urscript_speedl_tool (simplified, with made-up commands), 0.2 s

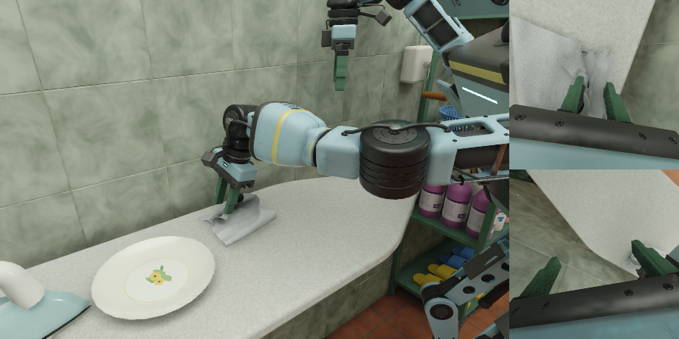R 196 116 782, 0 100 0, -19 0 -98, 110. L -84 374 666, -28 96 2, -59 -19 79, 33. Camera 1287, -1 40 92, 100 3 0

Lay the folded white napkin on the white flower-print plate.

right: speedl(in_tool([0.000, 0.000, 0.000, 0.00, 0.00, 0.00]), a=5)
right: rq_move(0)
left: speedl(in_tool([0.009, -0.044, -0.122, 0.10, 0.31, 0.06]), a=5)
left: rq_move(147)
